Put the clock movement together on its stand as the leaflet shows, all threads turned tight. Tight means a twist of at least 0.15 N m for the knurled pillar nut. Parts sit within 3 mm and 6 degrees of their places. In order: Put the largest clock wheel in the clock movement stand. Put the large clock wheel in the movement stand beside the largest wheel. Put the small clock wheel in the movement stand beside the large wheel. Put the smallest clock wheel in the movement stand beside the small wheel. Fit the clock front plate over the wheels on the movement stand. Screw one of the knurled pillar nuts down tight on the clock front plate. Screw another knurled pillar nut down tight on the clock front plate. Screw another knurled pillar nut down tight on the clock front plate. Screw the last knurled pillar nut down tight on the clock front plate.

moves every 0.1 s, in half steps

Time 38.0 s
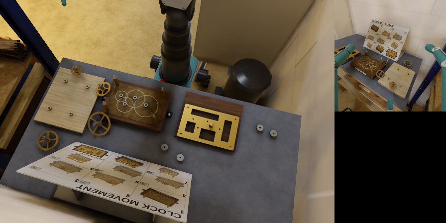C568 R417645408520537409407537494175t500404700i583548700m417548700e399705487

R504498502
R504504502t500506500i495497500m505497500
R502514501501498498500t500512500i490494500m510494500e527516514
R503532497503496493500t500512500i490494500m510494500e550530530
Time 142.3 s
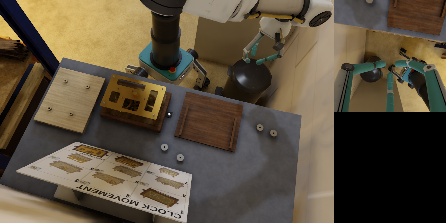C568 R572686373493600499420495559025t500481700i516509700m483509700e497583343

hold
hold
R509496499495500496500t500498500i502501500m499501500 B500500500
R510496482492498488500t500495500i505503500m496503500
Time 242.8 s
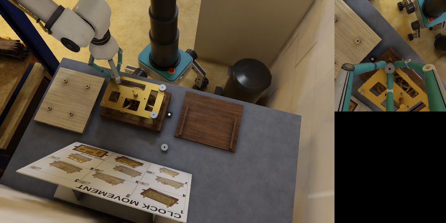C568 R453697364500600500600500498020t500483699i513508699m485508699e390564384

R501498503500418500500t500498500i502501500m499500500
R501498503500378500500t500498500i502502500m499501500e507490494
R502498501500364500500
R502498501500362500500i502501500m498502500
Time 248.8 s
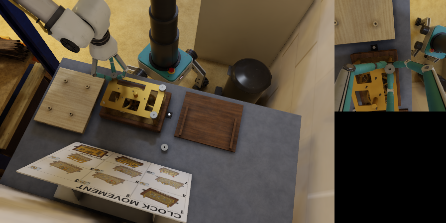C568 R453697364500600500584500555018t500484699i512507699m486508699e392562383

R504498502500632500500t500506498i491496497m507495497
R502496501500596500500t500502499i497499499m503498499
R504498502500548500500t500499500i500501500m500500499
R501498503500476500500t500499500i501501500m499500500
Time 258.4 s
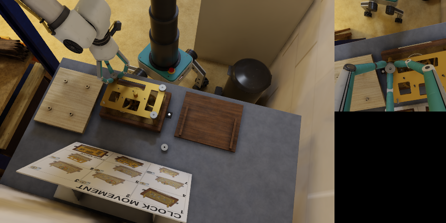C568 R453697364500600500556500417021t500484700i514509700m485508700e403551375

Rt500507497i492494496m510495496
Rt500511496i487491494m516492494
R501498503500506500500t500509497i489492495m513494495
R501498503500542500500
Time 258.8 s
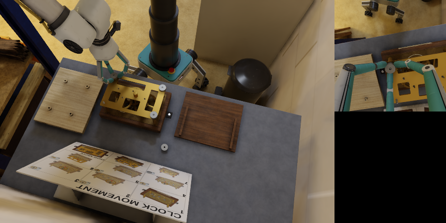C568 R453697364500600500555500417018t500485699i513508699m486508699e403551374

R501498503500584500500m513494495e489512506
R503498503500616500500t500509497i488493495
R503498503500626500500i486494495m512492495
R503498503500630500500
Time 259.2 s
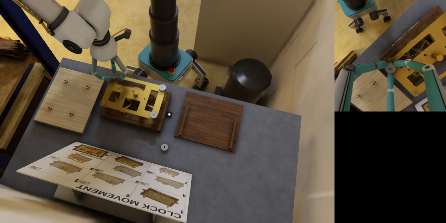C568 R453697364500600500494500400018t500485699i514507699m487509699e401553375

R503498503500630500500t500510497m512491495e488512508
R501498503500630500500i486493495
R501498503500630500500i486492495m513491495
R501498503500630500500i485492495m514491495
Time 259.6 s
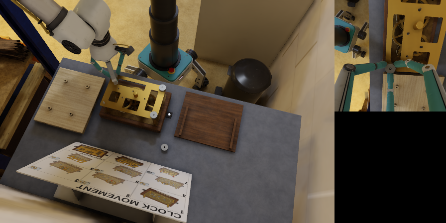C568 R453697364500600501433500426018t500485699i514508699m487508699e399555377

R501498503499630502500i485492494e488512508
R501498503500630500500t500511497i484493494m514490495
R501498503500630500500m514490494
R501498503500630500500i483492494
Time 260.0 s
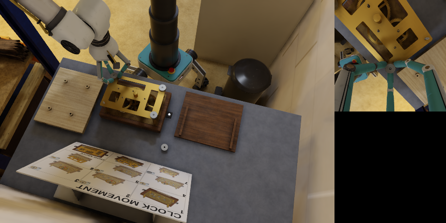C568 R453697363500600501400500502018t500485699i514508699m487508699e397556378

R503498503500630500500t500512496m515490494e488512508
R503498503500630500500
R502498505500632500500
R500498504500632500500
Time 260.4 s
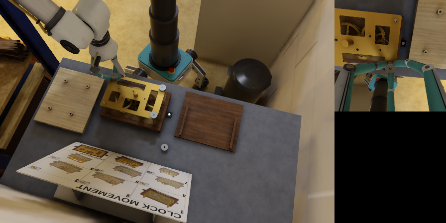C568 R453697364501600500430500571018t500485699i515506699m488509699e395558379

R501498503500624500500
R501498503500588500500i481495493m512487494e493508506
Ri480497493m511485494
Rt500508498i484500496m506487497
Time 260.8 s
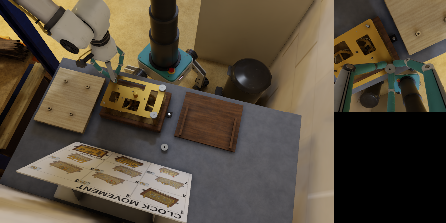C568 R453697363501600500470500595018t500485699i515505699m488510699e394559380

Rt500509497i483500495m508486495
Rt500511497i482499495m511485495
Rt500515495i478496492m516482492
Rt500523491i469490487m526477486
R503498503500504500500t500524490i467489485m527476484
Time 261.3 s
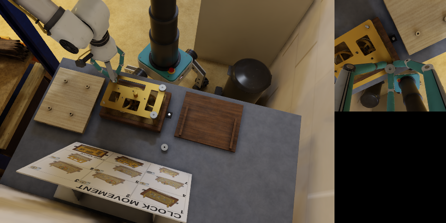C568 R453697363501600500471500596017t500485699i513506699m487509699e394559381

R503498503500514500500i466489485m528475484
R503498503500524500500i467490486m527475485
R503498503500532500500
R503498503500534500500i466491485m526473484
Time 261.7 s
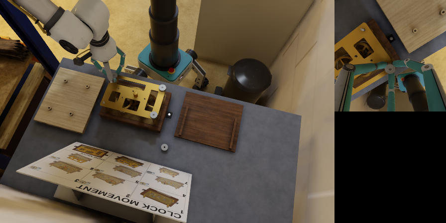C568 R453697363501600500481500598017t500485698i513505699m488510699e394559381

R503498503500536500500
R503498503500536500500i465493485m524471484
R503496503499536502500
R503496503499536502500i464495485m524470484
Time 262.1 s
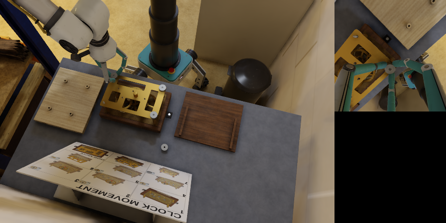C568 R453697363500600500504500600017t500486698i513504699m488511699e394559381

R505498504500536500500e494510504
R503498503500538500500i464496485m523469484
R504496502500538500500
R504496502500536500500i474485487
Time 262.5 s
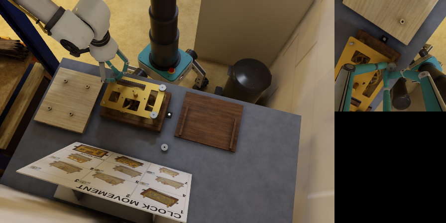C568 R453697363501600500523500597016t500486698i486509689m487496697e393561381

R499498506502536501500t500523491i499482497m525490489
R502496512500534500500t500522492i501486499m525502492
R502496512500524500500t500522492
Rt500494503i521499511m498517507
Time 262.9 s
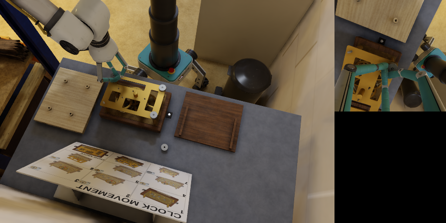C568 R453697362501600500541500591014t500489697i484504689m493489693e393561382

Ri518497510m501515506
Rm502514506
Rm505512503
Rt500505499i511496505m507511501
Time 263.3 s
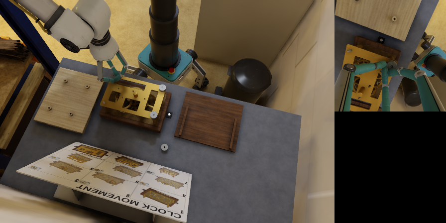C568 R454696363501600499543500590015t500483700i488502693m492489697e393560382

Rt500513496i501495501m512499496
Rt500509496i506498502m507502497
Rt500498498i520506505m493510500
Rt500488500i534514506m481517502
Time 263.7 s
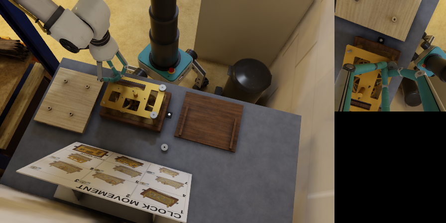C568 R454697363501600500543500590015t500484698i488503691m490491696e393561382

Rt500485501i537516507m479519503
Ri542517509m485514503
R492504508501500503500i544517510m497512501
Rt500499500i544516509
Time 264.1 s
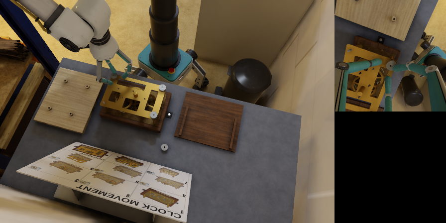C568 R454696363501600500543500590035t500470699i509511692m473512699e392560382

Ri544515509
Ri543514508
Ri499498501
Ri487495499
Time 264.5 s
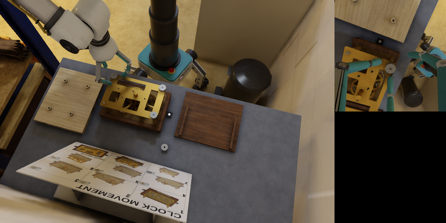C568 R453697363501600500543500590060t500470699i544522701m474515699e393561382

Rt500509498i487497498m512493497
Rt500519495i481491495m524486492
Rt500498501i496499500m498501501
R501494503t500491502i496498501
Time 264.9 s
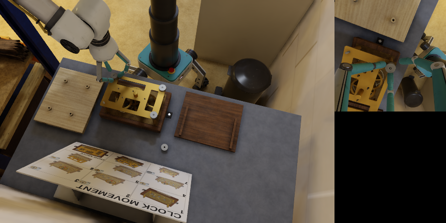C568 R453697363500600500543500590037t500478698i528516699m483510698e393561382

R500490504t500494503m494503503
R500484504t500497500i496498500m495502500
R503480503t500498500m498501500
R504480502
